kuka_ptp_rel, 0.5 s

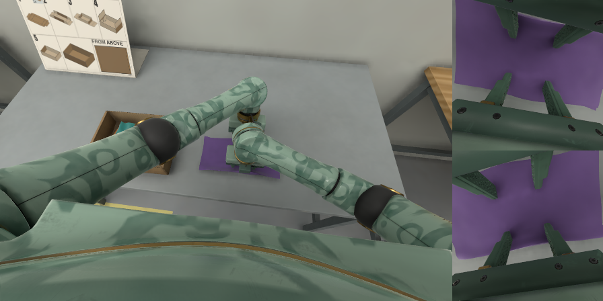R joints 36 13 -69 96 63 -112 104, 370 -20 799, 15 1 -99, 1 -100 -1, 58. L joints 52 -9 -56 43 80 -112 -101, 448 -16 799, -25 -1 -97, 0 100 -1, 56. Torso joints 383. Base. Head 7 63. Camera 114 7 1399, 45 5 -89, 12 -99 0

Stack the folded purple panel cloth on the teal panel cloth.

R: PTP_REL {A1 -0.13, A2 -0.27, A3 -0.25, A4 -1.55, A5 -1.07, A6 1.83, A7 -1.28}
R: GRIP(54.3)
L: PTP_REL {A1 -0.26, A2 -0.33, A3 -0.27, A4 -1.40, A5 -0.96, A6 1.70, A7 -1.41}
